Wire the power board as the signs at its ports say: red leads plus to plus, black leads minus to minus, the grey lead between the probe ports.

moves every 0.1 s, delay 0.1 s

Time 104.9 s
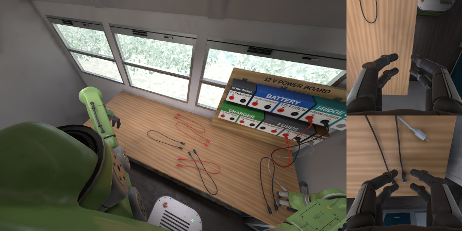C549 R641688263503600508591500458026t518479646i518521646m482521647r482479647e568617230 L409649352500600500462500408026t518521647i518479647m482479647r482521647e445611288

R500502498
hold
hold
R500499499
hold
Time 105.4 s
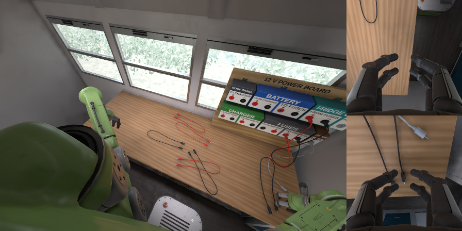C549 R641689263504600508590500457026t518479646i518521646m482521647r482479647e568617230 L409649352500600500462500408026t518521647i518479647m482479647r482521647e445611288

hold
hold
hold
R500500500
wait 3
R499506500
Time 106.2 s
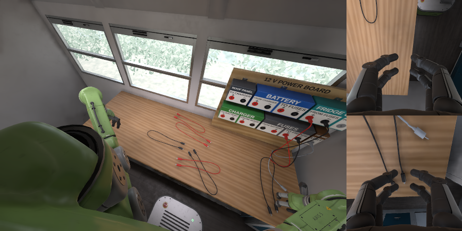C549 R641689263504600508590500457026t518479646i518521646m482521647r482479647e568617230 L409649352500600500462500408026t518521647i518479647m482479647r482521647e445611288

R499512502
R499516503
R500515502
R499516501
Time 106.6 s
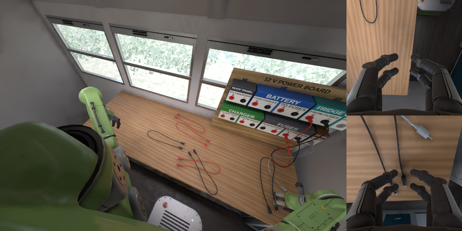C549 R641695264503600508591500457026t518479646i518521646m482521647r482479647e569620230 L409649352500600500462500408026t518521647i518479647m482479647r482521647e445611288

R499516500
R500513499
R500508499t500502500i500498500m500497500r500503500
R500505499t500505500i500496500m500495500r500505500
